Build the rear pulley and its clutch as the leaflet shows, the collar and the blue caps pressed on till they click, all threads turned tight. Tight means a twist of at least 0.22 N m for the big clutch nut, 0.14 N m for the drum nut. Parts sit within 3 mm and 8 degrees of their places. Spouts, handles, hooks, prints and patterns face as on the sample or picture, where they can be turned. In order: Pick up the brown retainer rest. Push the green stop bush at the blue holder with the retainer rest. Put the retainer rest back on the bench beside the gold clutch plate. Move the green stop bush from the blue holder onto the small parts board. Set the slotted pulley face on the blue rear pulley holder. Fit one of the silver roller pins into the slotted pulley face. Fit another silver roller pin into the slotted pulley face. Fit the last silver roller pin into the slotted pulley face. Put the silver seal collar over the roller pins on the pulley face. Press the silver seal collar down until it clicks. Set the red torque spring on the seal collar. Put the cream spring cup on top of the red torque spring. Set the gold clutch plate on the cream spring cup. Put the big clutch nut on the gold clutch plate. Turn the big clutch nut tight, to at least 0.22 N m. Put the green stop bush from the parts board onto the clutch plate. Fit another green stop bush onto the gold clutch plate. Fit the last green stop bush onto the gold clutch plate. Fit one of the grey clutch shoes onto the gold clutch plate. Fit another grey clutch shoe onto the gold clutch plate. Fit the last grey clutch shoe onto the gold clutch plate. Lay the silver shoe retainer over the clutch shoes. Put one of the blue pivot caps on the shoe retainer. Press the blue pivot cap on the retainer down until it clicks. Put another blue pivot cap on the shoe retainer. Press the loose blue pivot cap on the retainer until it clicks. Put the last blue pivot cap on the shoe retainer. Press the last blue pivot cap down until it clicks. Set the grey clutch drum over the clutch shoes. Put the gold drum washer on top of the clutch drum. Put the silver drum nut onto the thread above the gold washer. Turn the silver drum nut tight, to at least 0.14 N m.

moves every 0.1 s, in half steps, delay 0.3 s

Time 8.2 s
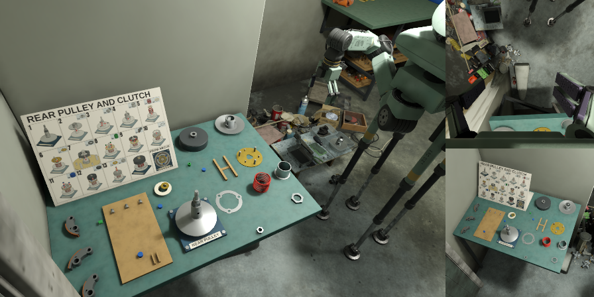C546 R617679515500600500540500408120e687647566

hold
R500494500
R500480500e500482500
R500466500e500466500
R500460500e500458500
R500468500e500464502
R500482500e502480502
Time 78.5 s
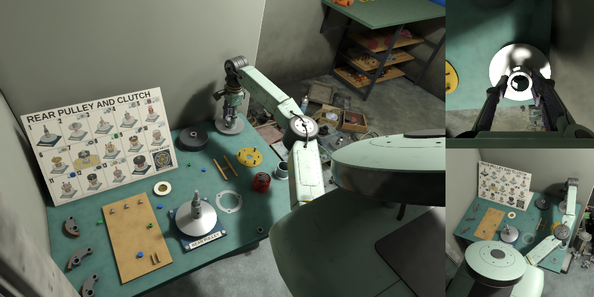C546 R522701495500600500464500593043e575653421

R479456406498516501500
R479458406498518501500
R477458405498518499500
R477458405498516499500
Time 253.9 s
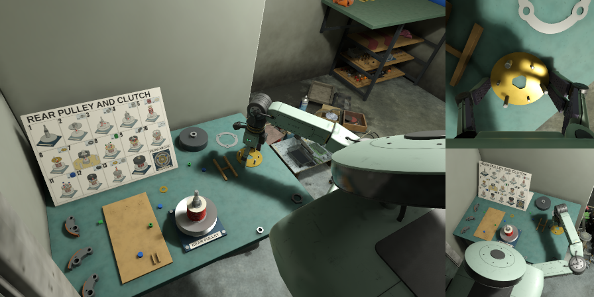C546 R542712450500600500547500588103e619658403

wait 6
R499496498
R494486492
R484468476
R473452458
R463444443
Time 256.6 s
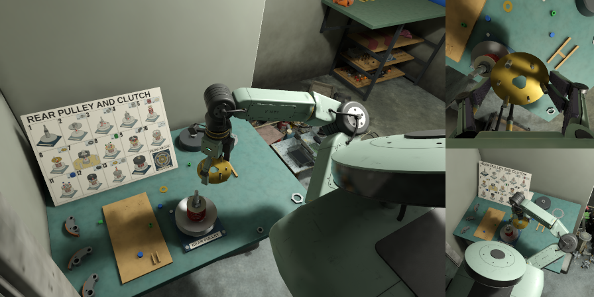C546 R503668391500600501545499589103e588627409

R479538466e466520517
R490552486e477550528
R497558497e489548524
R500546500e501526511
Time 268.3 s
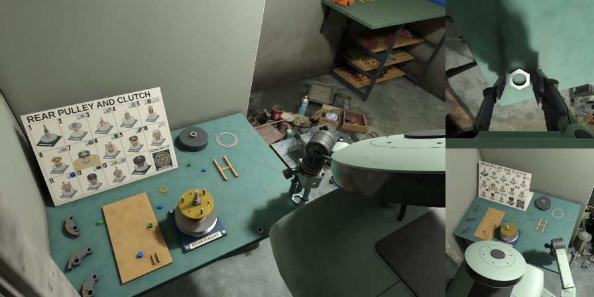C546 R582708402500600500485500599052e652656347

hold
R501504498500500500497
hold
hold
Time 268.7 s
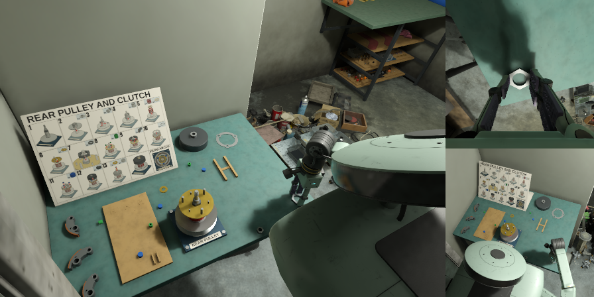C546 R581707402500600500485500599036e652656347

hold
hold
R500500500
hold
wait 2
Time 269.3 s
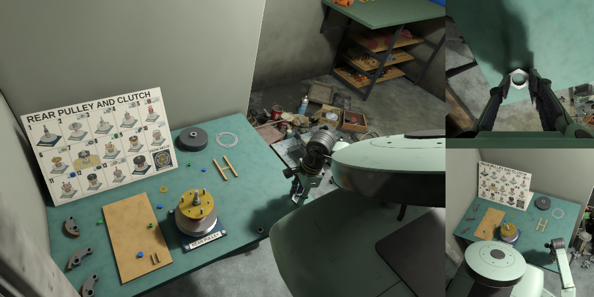C546 R582707402500600500485500599035e652656347

R500500500500500500519
hold
hold
hold
hold
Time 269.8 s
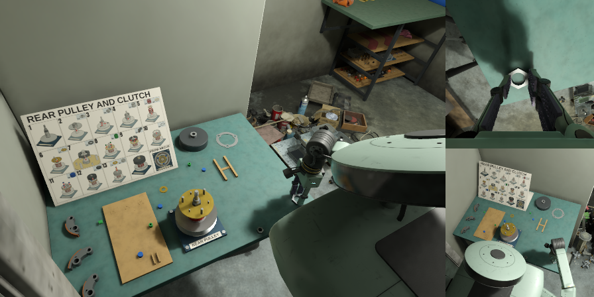C546 R582707402500600500485500599037e652656347

hold
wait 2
R500494500
R501488498
R500480500
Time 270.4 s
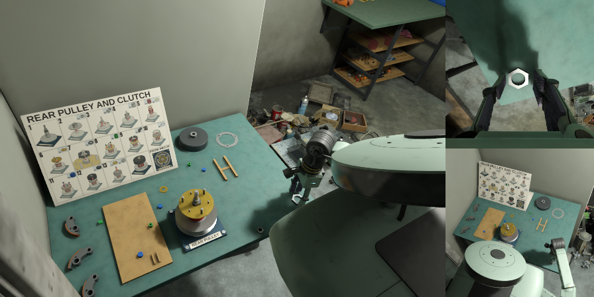C546 R582707402500600500485500599053e652656347

R500474500
R500478500
R500486500
R499492502
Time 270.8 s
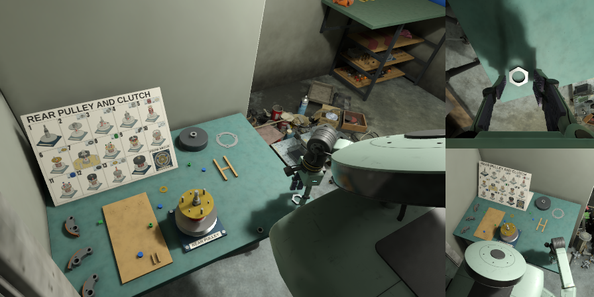C546 R582703402500600500485500599053e652654347

hold
hold
hold
hold
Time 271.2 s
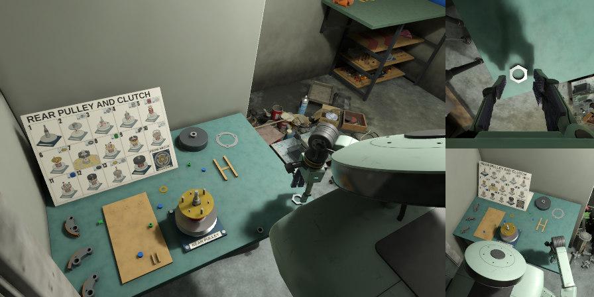C546 R581701402500600500485500599053e652653347

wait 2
R501508498
R501518496
R501526496
R501530496
R501524498
R502514501
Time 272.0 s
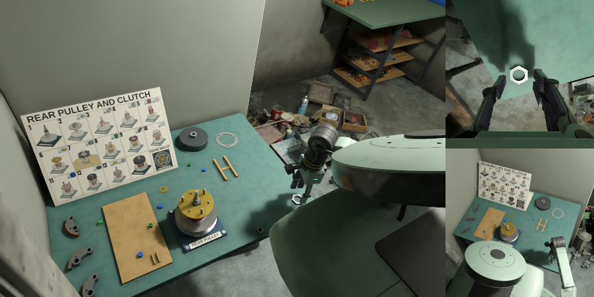C546 R582704402500600500485500599053e652655346

hold
hold
R500500500500500500482
hold
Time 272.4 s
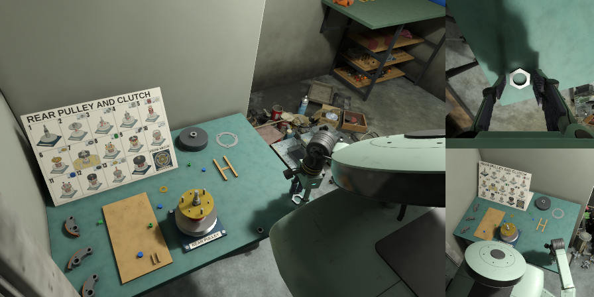C546 R582708401500600500485500599053e653656346

hold
hold
hold
hold
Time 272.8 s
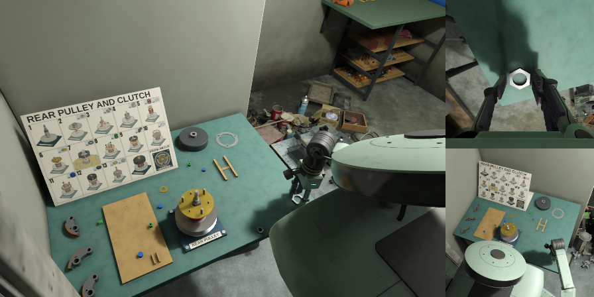C546 R582708401500600500485500599042e653656346

hold
R500500500500500500494
hold
hold
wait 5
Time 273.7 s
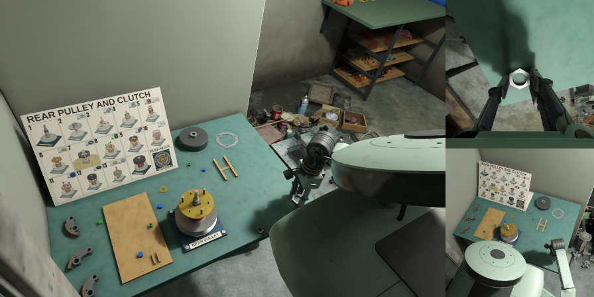C546 R582708401500600500485500599039e653656346

R496492499
R488480498500496500500
R469466499500486500500
R450458499500476500500
R429454499500468500500
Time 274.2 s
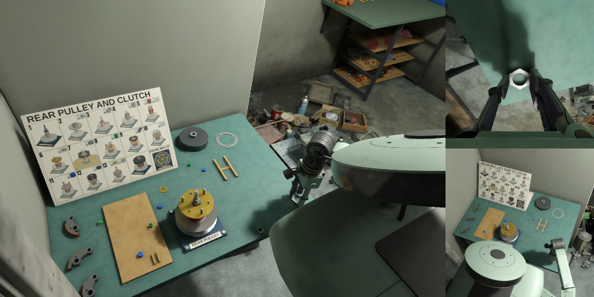C546 R581706401500600500484500599039e652655347

R415452499499462502500
R407452497499460502500
R409454491499462502500
R408454486500462500500
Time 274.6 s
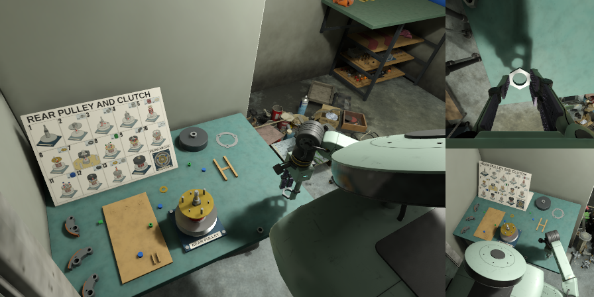C546 R566696401500600500462500592039e647648363

R408456480500462500500e434454578
R410456472499464502500e431456569
R414456467499464502500e429460562
R416456462499462502500
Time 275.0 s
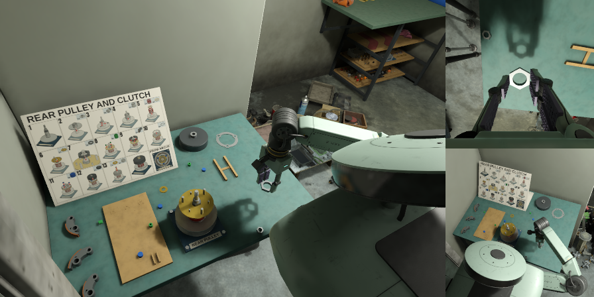C546 R546686398501600500437500577039e633638382

R421456459499462502500
R419452456499460502500e410482560
R421452457500460500500e401492564
R416454460500460500500
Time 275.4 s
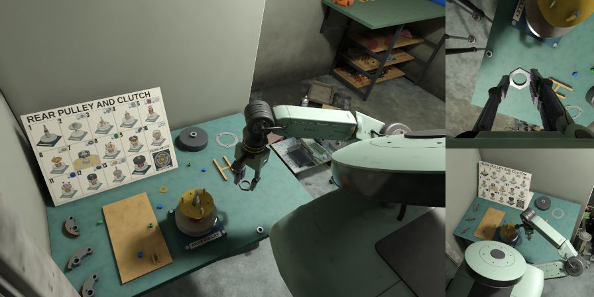C546 R527676390500600500417500556039e616629395

R417460464500460500500
R418468468499460502500e393494536
R422482474499464502500e394516539
R439508481499472502500e420520528
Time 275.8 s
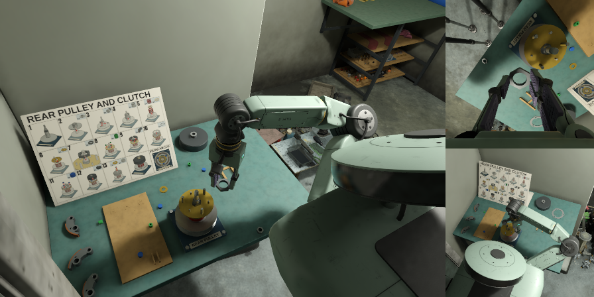C546 R508665381501600500404501528039e592625406

R460532488500482500500
R483552495500492500500
R496558499
R499546502
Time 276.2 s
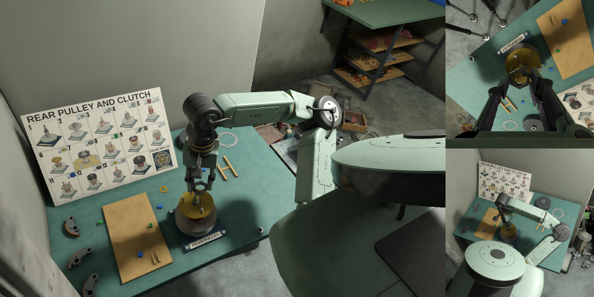C546 R495666376501600500400501506039e574628412

R500530500499500502500
hold
R502502501
hold
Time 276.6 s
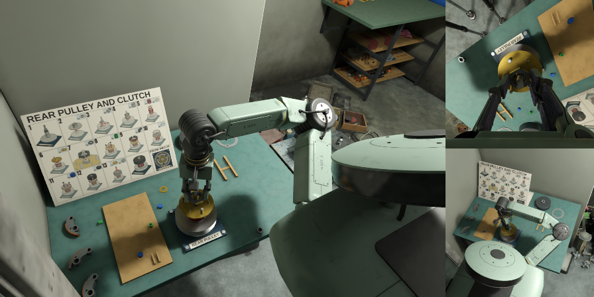C546 R494677376500600500400500505039e574632414

R500500500
hold
hold
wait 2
R500502500
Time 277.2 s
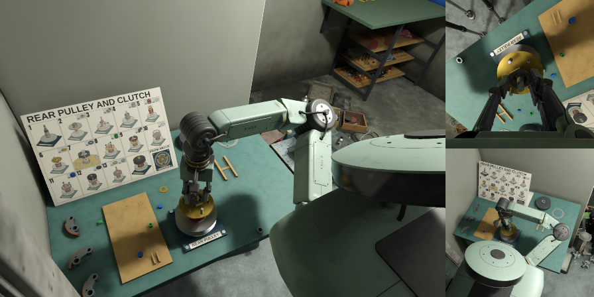C546 R494677376500600500400500505039e575633414

R499506502
R499508502
R500510500
R500510500
R500508500
R500506500
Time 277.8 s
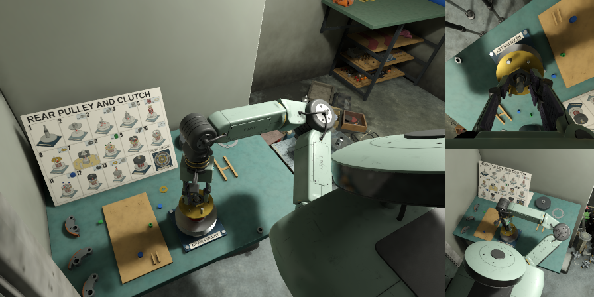C546 R494679376500600500400500505039e575633415

hold
hold
R502502501501500498510
R502502501501500498504
hold
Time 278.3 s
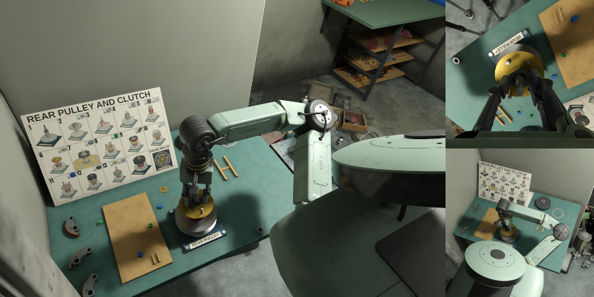C546 R494680376500600500400500505039e575634415

hold
hold
hold
R500492500
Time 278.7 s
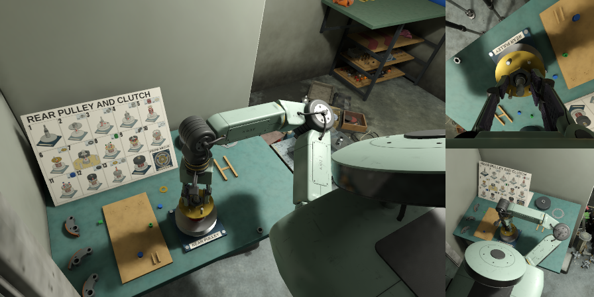C546 R494680376501600500400501505043e574634415

R501486498500500500486
R501490498
R498496499
hold
hold
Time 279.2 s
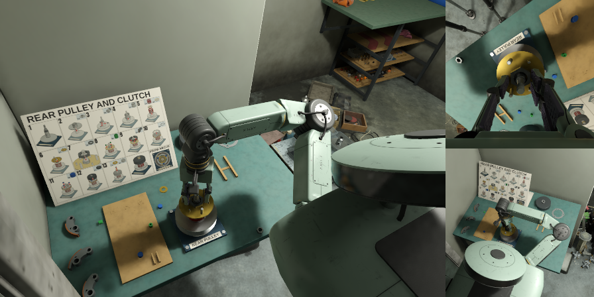C546 R494678376501600500400501505039e574633414

hold
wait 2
R500506500
R500512500
R500512500
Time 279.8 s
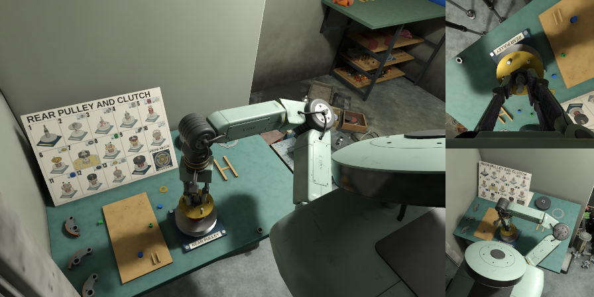C546 R494678376501600500400501505029e574633414

R502508501500506500500
R502510501500542500500e505496497
R502510501500582500500e506488494
R500510500501602498500e502496499
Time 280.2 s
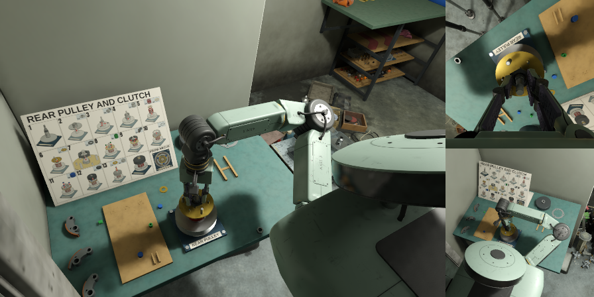C546 R494679376500600500400500507029e574633415

R500510500501600498500e498504501
R500510500500572500500e496512505
R502510501500548500500e499506502
R501510502500538500500e503496497
